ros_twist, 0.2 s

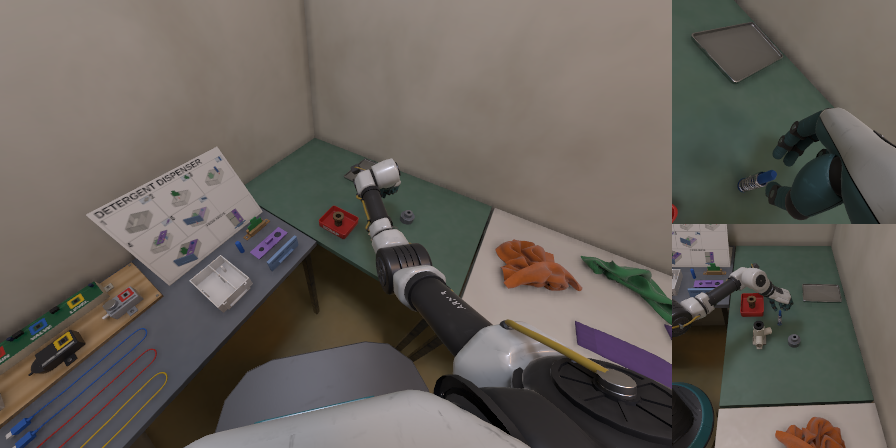R 669 -299 112, 0 0 -100, 84 -55 0, 24, tips 15 28 124, 23 67 125, 7 67 125, -10 40 66, -22 39 60. Base. Camera 71 -17 719, 63 -11 -77, -17 -98 0

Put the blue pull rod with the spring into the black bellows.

twist: {linear: {x: 0.000, y: 0.001, z: -0.061}, angular: {x: 0.00, y: 0.00, z: 0.00}}
gripper: {position: 0.019}
thumb: {thumb_x: 0.001, thumb_y: 0.028, thumb_z: 0.000}
index: {index_x: -0.002, index_y: -0.026, index_z: 0.004}
middle: {middle_x: 0.000, middle_y: -0.022, middle_z: 0.002}
ring: {ring_x: 0.000, ring_y: 0.000, ring_z: 0.000}
little: {little_x: 0.000, little_y: 0.000, little_z: 0.000}
cmd_vel: {linear: {x: 0.000, y: 0.000}, angular: {z: 0.00}}
